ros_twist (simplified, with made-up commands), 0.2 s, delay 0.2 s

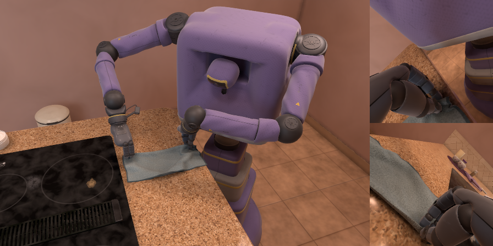R 491 -232 25, 7 6 -100, 71 70 9, 0, tips 17 29 105, 26 40 106, 7 40 106. L 336 -63 24, 6 7 -100, 70 70 9, 0, tips 17 -34 107, 26 -45 108, 7 -45 108. Camera 1125 265 732, -74 -33 -58, -43 90 3

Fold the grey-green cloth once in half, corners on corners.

right_twist: {linear: {x: 0.062, y: 0.064, z: 0.129}, angular: {x: 0.00, y: 0.00, z: 0.00}}
right_gripper: {position: 0.000}
right_thumb: {thumb_x: 0.000, thumb_y: 0.000, thumb_z: 0.000}
right_index: {index_x: 0.000, index_y: 0.000, index_z: 0.000}
right_middle: {middle_x: 0.000, middle_y: 0.000, middle_z: 0.000}
left_twist: {linear: {x: 0.054, y: 0.047, z: 0.132}, angular: {x: 0.00, y: 0.00, z: 0.00}}
left_gripper: {position: 0.000}
left_thumb: {thumb_x: 0.000, thumb_y: 0.000, thumb_z: 0.000}
left_index: {index_x: 0.000, index_y: 0.000, index_z: 0.000}
left_middle: {middle_x: 0.000, middle_y: 0.000, middle_z: 0.000}
